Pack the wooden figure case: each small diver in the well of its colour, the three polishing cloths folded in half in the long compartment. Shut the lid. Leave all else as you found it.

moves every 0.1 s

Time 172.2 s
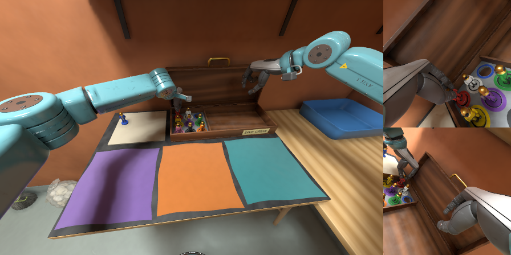C543 R555558368484596525448470580011t515528624i516565625m507544574e617539281 L485588379500599516487516402005t515466624i521448625m504444626e426542299 E497543

L500504500
L500505500
L500506500
L500505500
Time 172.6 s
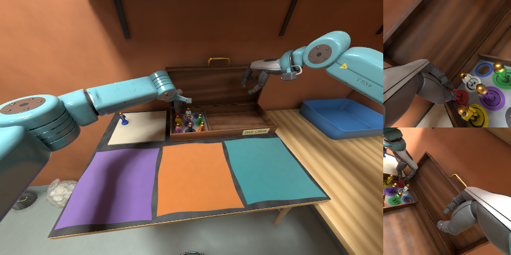C543 R555558368484596525448470580011t515528624i516565625m507544574e617539281 L485589379500599516487516402005t515466624i521448625m504444626e426543299 E497543

L500504500
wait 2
Lt499495499m500504498
Lt500498500i500501500m500502500
Lt500501500i500499500m500499500
Lt500501500i500498500
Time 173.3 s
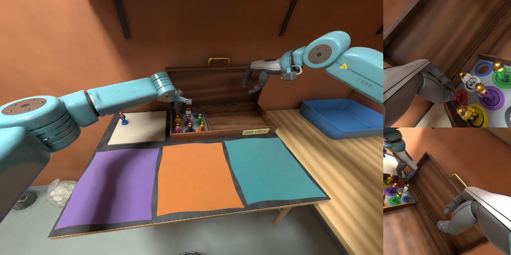C543 R555558368484596525448470580011t515528624i516565625m507544574e617539281 L485590379500599516487516402006t515467625i521447625m504443626e426543299 E497543

Lt500502500i500498500m500498500
Lt500503500i500497500m500497500
Lt500506500i500492500m500493500
Lt500509500i500487500m500490499
